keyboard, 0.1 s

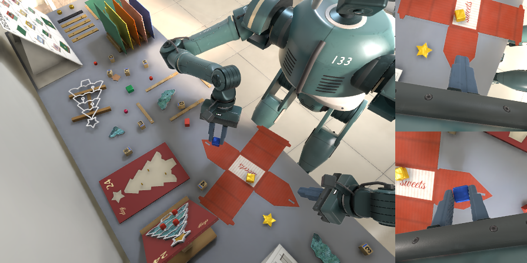R 16 734 403, -13 92 -36, -95 -1 32, 25. L 238 705 218, -48 79 39, 64 1 77, 0. Base. Camera 816, -5 86 51, 100 6 0

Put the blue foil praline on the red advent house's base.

R> d20 f3 s11 q1 x2 L> z2
